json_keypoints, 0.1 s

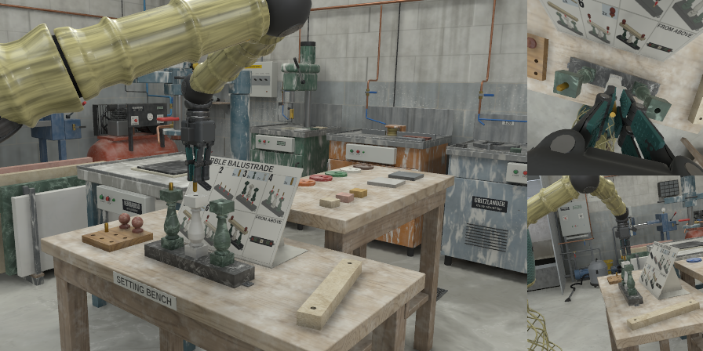R 720 -87 1023, -1 0 -100, -10 -100 0, 11. Base. Camera -279 -960 1271, 82 54 -19, 55 -83 1
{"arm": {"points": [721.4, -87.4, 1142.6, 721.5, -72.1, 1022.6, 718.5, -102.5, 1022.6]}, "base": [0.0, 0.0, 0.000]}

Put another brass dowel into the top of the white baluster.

{"arm": {"points": [722.5, -87.6, 1139.3, 722.2, -77.5, 1019.3, 720.2, -97.5, 1019.4]}, "base": [0.1, 0.0, 0.000]}
